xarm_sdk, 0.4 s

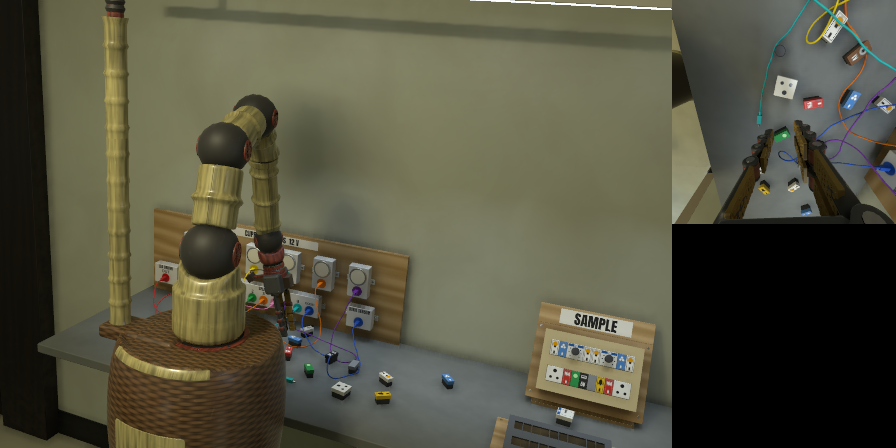R 514 26 142, 4 -24 -97, 99 13 1, 33. Base. Camera -1086 -675 968, 91 32 -27, 35 -93 8
arm.set_servo_cartesian([513.5, 26.3, 141.6, 179.4, 13.8, 97.6])
arm.set_gripper_position(211)
base.move(0.0, 0.0, 0.0)

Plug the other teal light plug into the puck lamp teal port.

arm.set_servo_cartesian([457.2, 1.6, 91.3, 180.1, 13.8, 85.4])
